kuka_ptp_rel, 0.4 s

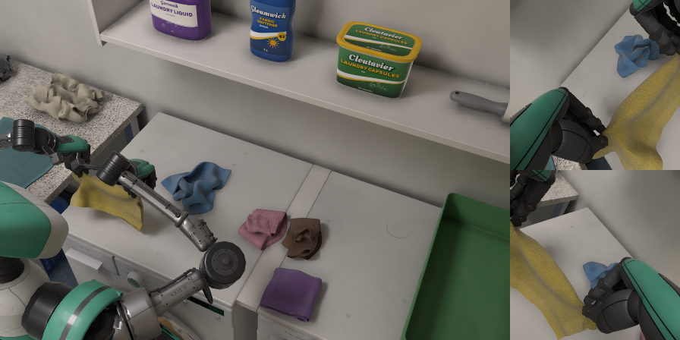R joints 102 37 -64 121 68 -97 62, 471 -33 1014, 0 0 -100, 96 26 0, 0, tips 18 35 124, 21 48 125, 4 44 124, -12 47 122, -28 49 109. L joints 95 59 -55 128 75 -91 48, 469 143 1014, 1 0 -100, -96 28 -1, 0, tips 17 -34 125, 21 -50 126, 3 -47 125, -13 -47 122, -28 -49 109. Torso joints 162. Base. Camera -224 -719 2066, 62 30 -72, 44 -90 0

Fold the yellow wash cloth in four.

R: PTP_REL {A1 0.44, A2 -0.07, A3 0.67, A4 1.00, A5 0.85, A6 -1.05, A7 0.92}
R: GRIP(0.1)
L: PTP_REL {A1 0.44, A2 0.49, A3 0.90, A4 1.14, A5 1.19, A6 -0.89, A7 0.69}
